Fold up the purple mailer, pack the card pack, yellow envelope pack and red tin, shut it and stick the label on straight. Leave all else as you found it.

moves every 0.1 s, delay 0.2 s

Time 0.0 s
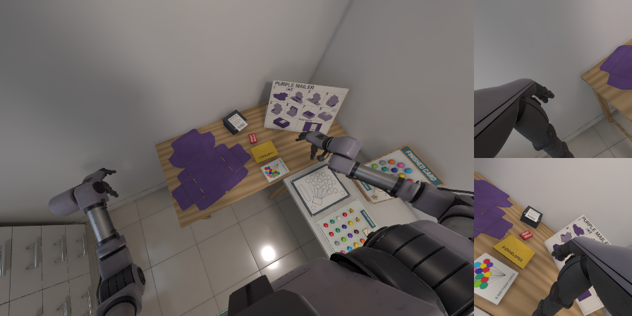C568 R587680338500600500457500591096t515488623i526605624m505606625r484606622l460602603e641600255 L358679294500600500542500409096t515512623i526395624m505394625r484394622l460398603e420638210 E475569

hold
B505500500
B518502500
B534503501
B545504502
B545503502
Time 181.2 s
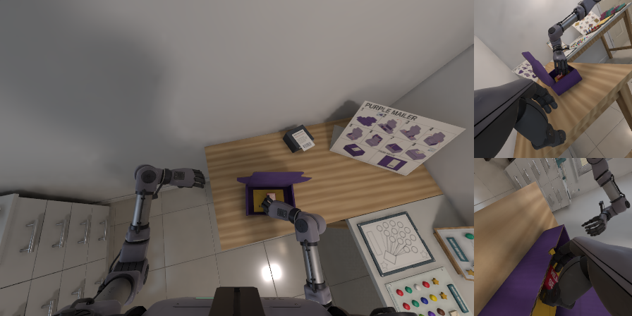C568 R544702272496586550400495500043t515516625i523576626m505572623r487568622l467569609e563643173 L453683292526596500404526498042t515481625i523425626m505425625r487425622l466424609e417647215 E500569

Rt500492500i501508500m500512501r499512500l498510500
R500500500t500494500m500511501r499513500l497513500
Rt500498500m500504501
hold
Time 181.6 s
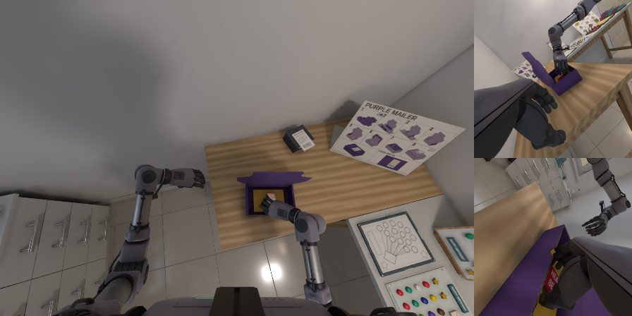C568 R544703272496587550400496500057t514510625i524582626m505582625r486578622l466577610e563643173 L453683292526597500404526498042t515481625i523425626m505425625r487425622l466424609e417647215 E500569

hold
R500494500
R500484500
R500472499
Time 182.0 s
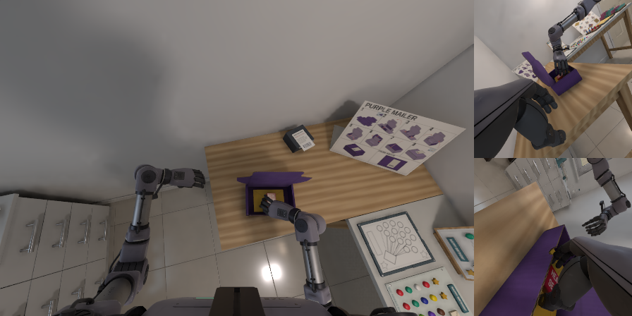C568 R544702272496587550400496500060t514510625i524584626m505584626r486584622l464584609e563643173 L453683292526597500404526498042t515481625i523425626m505425625r487425622l466424609e417647215 E500569

R500460498
R500465497
R500482499
R500496500
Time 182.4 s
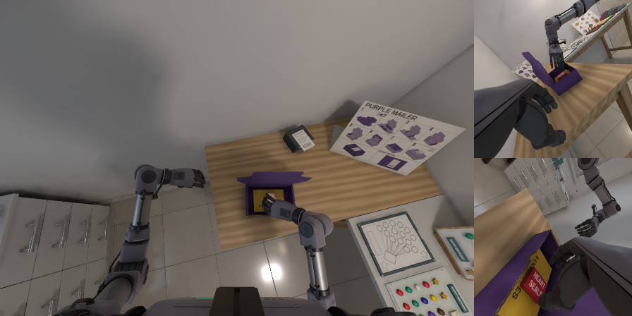C568 R544689271496586550400496500060t514510625i524584626m505584626r486584622l464584609e563642171 L453683292526596500404526498042t515481625i523425626m505425625r487425622l466424609e417647215 E500569

hold
hold
hold
hold
B495494500
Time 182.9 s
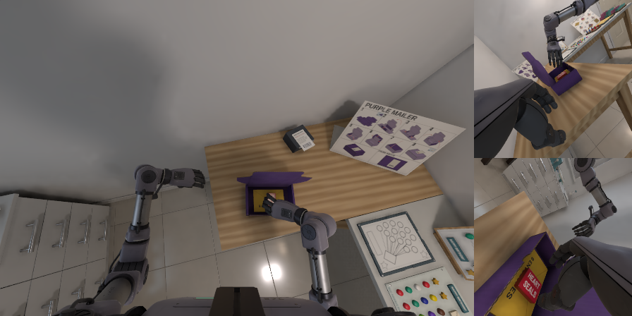C568 R544687271496587550400496500060t514510625i524584626m505584626r486584622l464584609e564641170 L453683292526597500404526498042t515481625i523425626m505425625r487425622l466424609e417647215 E500569

B488482501
B480469501
B473459501
B469453501
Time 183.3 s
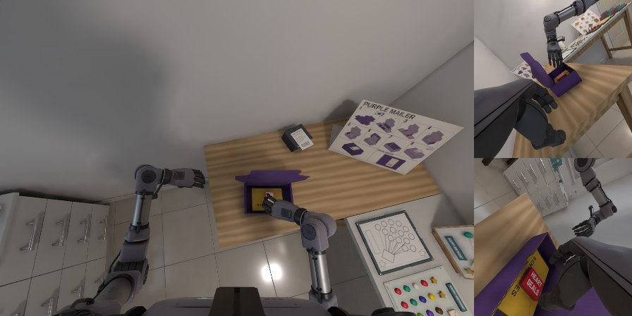C568 R543687271496587550400495500060t514510625i524584626m505584626r486584622l464584609e562641171 L452683292526597501403526498042t515481625i523425626m505425625r487425622l466424609e415647216 E500569

B467450502
B469452502
B473459502
B480469501
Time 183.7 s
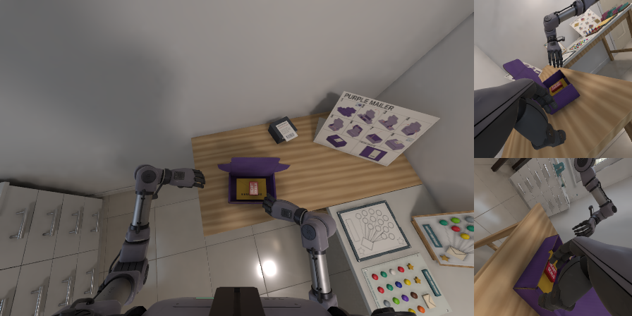C569 R544687271496587550400496500060t514510625i524584626m505584626r486584622l464584609e561641172 L453683292526596500404526498042t515481625i523425626m505425625r487425622l466424609e414647217 E500569

B488481500
hold
hold
hold
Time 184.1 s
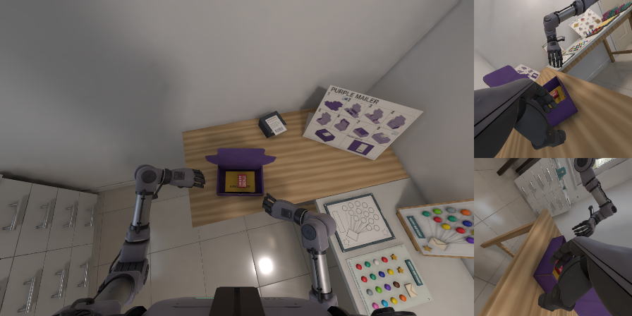C569 R544687271496587550400496500060t514510625i524584626m505584626r486584622l464584609e564641171 L453683292526596500404526498042t515481625i523425626m505425625r487425622l466424609e416647215 E500569

hold
hold
hold
hold
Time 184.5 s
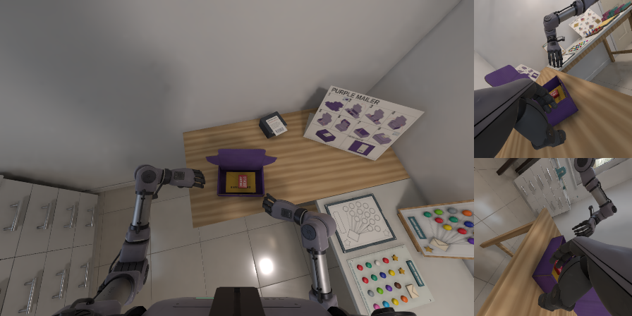C568 R544687271496587550400496500060t514510625i524584626m505584626r486584622l464584609e564641170 L453683292526597500404526498042t515481625i523425626m505425625r487425622l466424609e417647215 E500569

R502496508504496501500t501503500i500499500m500498500r500498500l500498500 L501497503507503499500t500502500i500498500m500498500r500498500l500498500
R505491515509492503500t501505500i500497500m500495500r500495500l501495500 L502493505515506498500t500504500i500497500m500497500r500496500l499497500
R507489519511490503500 L503492507518507497500m500497500
R507490519511490503500t500503500i500496500 L503492506518507497500
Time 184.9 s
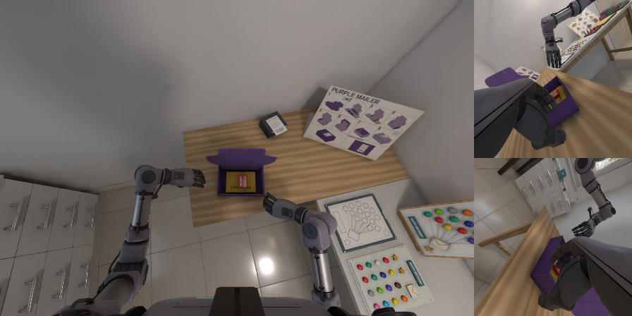C569 R544685273493584553400495496057t515511625i524583626m505583626r486583622l464583609e566642171 L453682293527596506404527503044t515482625i523424626m505423625r487424622l466423609e416647214 E500569

R505490519511490503500t500503500i500499500 L502492507517506497500
R505490519510490503500t500508499i500497499m500497499 L502492507517506497500
R506490520511490504500t500501500m500499500 L502493506518507497500
R506490519511490504500t500498500i500499500 L502493507518507497500
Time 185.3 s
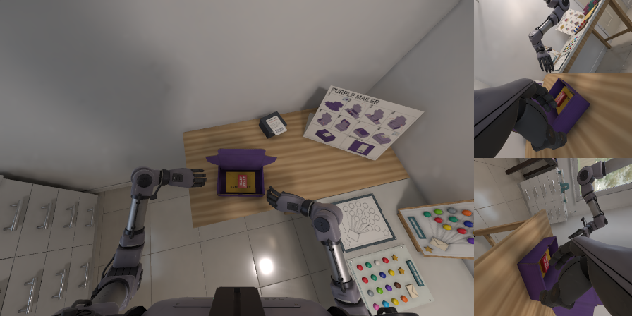C568 R546681282481574564402492480049t515516625i523580626m505579626r486579622l465579609e583640178 L454678297533590528406528519048t515485625i523422626m505421625r486421622l465421609e413646212 E500569

R506490518510490503500m500501500 L502493507517507497500
R506490520511490503500 L502493507517507497500
R506491520511490503500 L502493507517506497500
R506491519510490503500 L502494507517506497500
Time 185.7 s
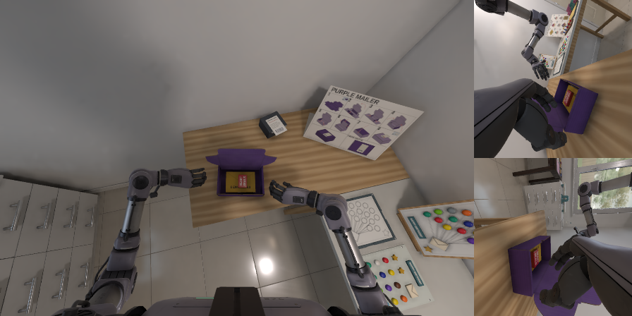C568 R548676291467562571407492464048t515516624i523579626m505578625r486579622l465579609e597638187 L455675300541579547410525536048t515485625i523422626m505421625r486421622l465421609e410645210 E500569

R505491519510490503500 L501494507518507497500
R505490520510490503500 L501493508518507497500
R505491521511490503500 L501493508517506498500
R504492522510491503500 L502494508517506498500
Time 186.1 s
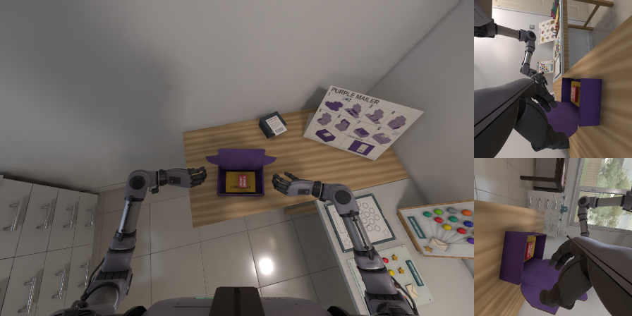C568 R550671299454549574414495450048t515515624i523578626m505578625r486579622l465579609e604636197 L456671304549562561416517551048t515485625i523422626m505421625r486421622l465421609e407643209 E500569

R500495522508493503500 L502494507517507497500
R495499522506495502500 L503495509517507497500
R490503521504497501500 L509499515513505498500
R487506520502498500500 L516505521509503499500
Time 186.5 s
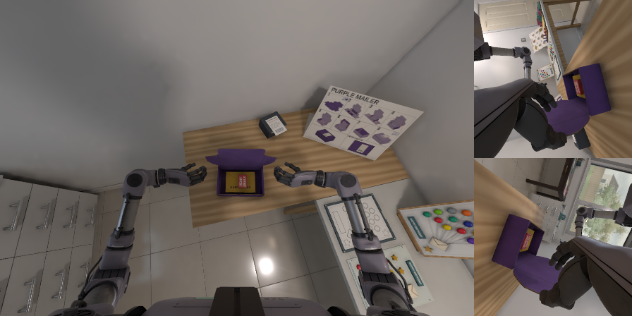C568 R550668309443536573421499439048t515515624i523578626m505578625r486579622l465579609e603638209 L458668308558543569421506562048t515485625i523422626m505421625r486421622l465421609e405643211 E500569

R486507519 L520508524
R485507516 L520509522501501500500
R483505511 L520508516
R484503506 L520505509
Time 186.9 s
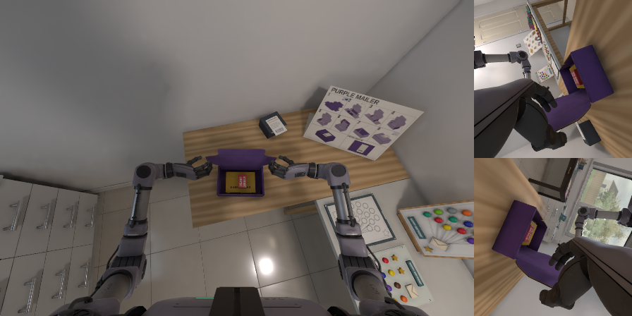C568 R545670317440534573423500437048t515515624i523578626m505578625r486579622l465579609e593643218 L465670317561534571424500565048t515485625i523422626m505421625r486421622l465421609e415646218 E500569

R490501502 L513503503
hold
hold
hold
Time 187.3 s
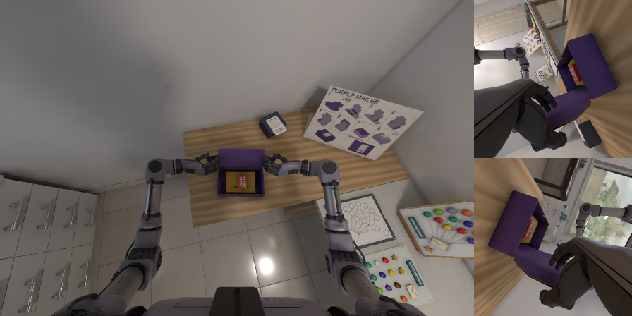C568 R539671320441534573422500437048t515515624i523578626m505578625r486579622l465579609e585646221 L471672320562534571425500566048t515485625i523422626m505421625r486421622l465421609e425649223 E500569

hold
Rt500502500i500498500m500498500r500498500l500499500 Lt500497500i500502500m500502500r500502500l500502500
R501500500t500505500i499494500m500495500r500495500l501496500 L499500500t500494500i499505500m500505500r500505500l501505500
R501500500500501500500l501496500 L499500500500499500500m500505500
R500500500500502500500t500505500i499494500m500495500r500495500l501496500 L500500500500498500500t500495500i499506500m500505500r500505500l501505500
R500501499500502500500t500504500i499494500m500495500r500495500l501495500 L500500500500497500500t500495500i499506500m500505500r500505500l501505500
R500500500500503500500t500504500i499494500m500495500r500495500 L500500500500497500500t500495500i499506500m500505500r500505500l501505500
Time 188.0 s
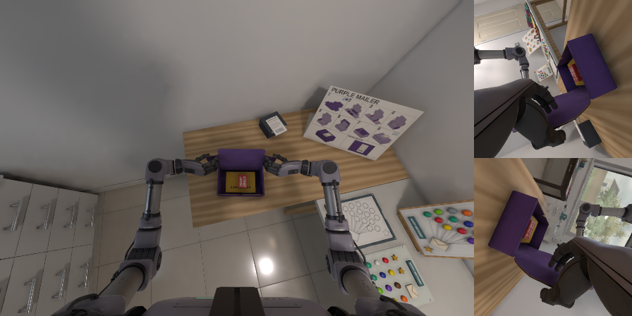C568 R540671320441534573422500437040t515519624i523574626m505574625r487575622l466576609e585646221 L471672320561534571424500565040t515481625i523426626m505425625r487425622l466425609e425649223 E500569

R499500499500504500500t500504500i499494500m500495500r500495500l501495500 L501500499500496500500t500495500i499506500m500505500r500505500l501505500
R498500498500506500500t500504500i499494500m500495500r500498500l501495500 L501500498500494500500t500498500i499506500m500505500r500505500l501505500
R499500497500508500500t500499500i499494500m500495500r500501500l501495500 L502500497500492500500t500500499i499506500m500505500r500501500l501505500
R499500497500509500500i499493500m500495500l501495500 L502500496500491500500i499506500m500502500r500499500l501505500
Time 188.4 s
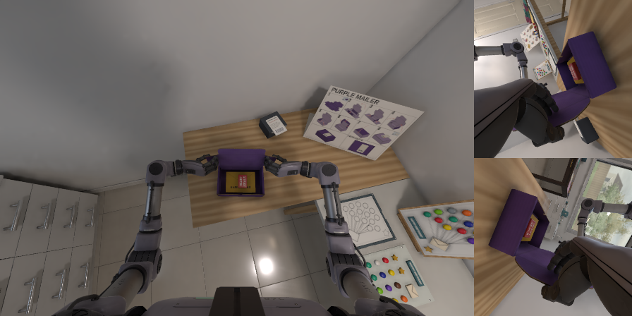C568 R540671319444534576419500441029t515523625i522566626m505568625r487569622l467571609e585647219 L471672320558534574421500561028t515476625i522433626m505432625r487430622l467431609e426649221 E500569

R498500495500511500500i499493500m500500499l501495500 L502500495500489500500i499506500m500499500l501505500
R497500494500514500500i499493499m500501499l501495500 L502500494500486500500i499506500m500499500l501505500
R496500493500515500500i499493500l501495500 L504500493500485500500i499507499l501505500
R495500492500516500500t501519496i499492497m500495499r500498499l501493500 L505500492500484500500i500503499r500501500l501504500
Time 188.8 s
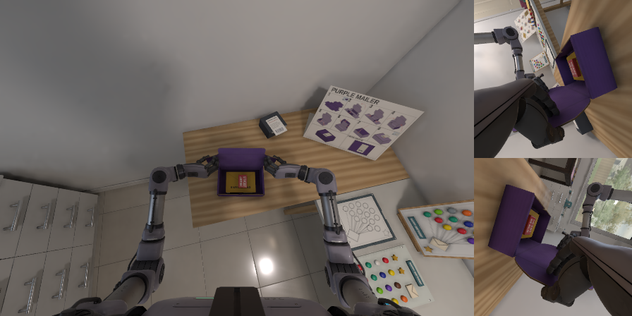C568 R539671318455535582412500452026t515521625i521558626m505565626r487570622l468564609e583648211 L471672319547534581414500550024t515477624i521441626m505434626r487431622l469438609e429650213 E500569

R494500492501516500500t503536488i499484492m500490497r500496499 L506500492500484500500t501481496i499508496m500505498r500503499
R493500492501515500500t505546479i498478487m500488495r500495499 L507500492500485500500t503464488i499515493m500510497r500505499
R491500493500512500500t504533484i498480488m500492497r500496499 L509500493501488500500t505455480i498520490m500512495r500506498
R491500495500510500500t504526488i498475487m500494499r500496499l500498500 L509500495501490500500t504469485i498521489r500505499
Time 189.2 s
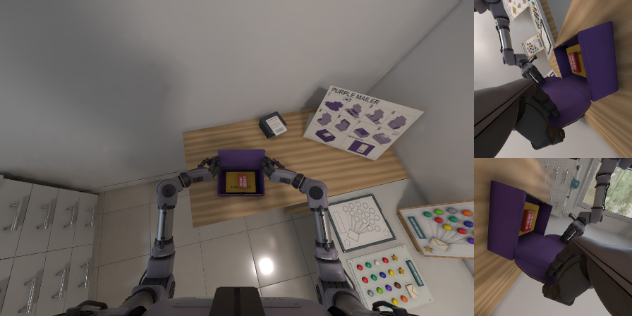C568 R538672315475535590404500473010t515532623i521552625m505561624r487568621l470556610e573649199 L472672316528535590404500529021t515477624i521446625m505434625r487432622l470443609e440651201 E500569

R491500497501506500500t504526488i498472486m500493499l501497500 L509500496500494500500t504473486i498527486m500508497r500504499l501503500
R490500497t504527487i498471485m500492498r500498500l501496500 L510500497t504474487i498529486l501504500
R490500499500497500500t504529485i497470484m500492497r500498500l501495500 L510500499500503500500t504473487i498530485m500506499r500502500l501504500
R490500500500492500500t505530485i497469484m500492497l501496500 L510500500500508500500t505471485i497530484m500506499r500502500l501504500
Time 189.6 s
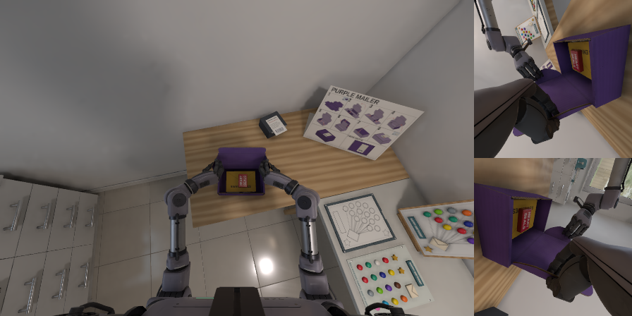C569 R535671313488534593401500487000t515539621i521551625m505554622r488563620l471553610e558650192 L476672313515534593401500515000t515460620i521447625m505445622r488439620l470445610e456649194 E500569

R491500502500490499500 L509500502500509500500t505470485i497531484l501504500
R492500503500491500500i497469482m500493496r500498500 L507501503500508500500i497532482m500506498r500502500
Rt504532483i498471483 L504501502500506500500
R496501500499497500500 Lt504469483m500503498r500502500
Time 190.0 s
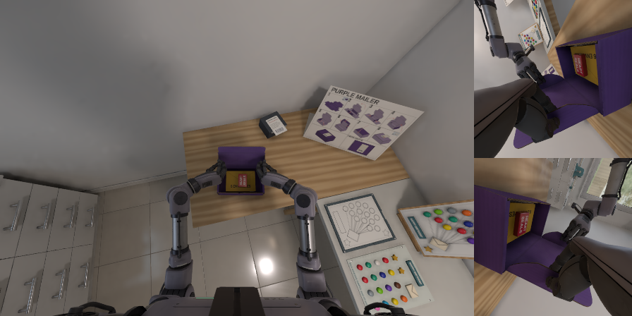C568 R531671313480534592402500479000t515538622i521550625m505550622r488561620l472549610e559650195 L480671313522534591403500524000t516459621i521448626m505447623r488441620l471449610e454650197 E500569

R497501499i498472484r500498500
hold
Li498530483r500502500
R499501500t502521491i499482491m500497498 L502501500499502500500t502480491i498519491m500502499r500501500
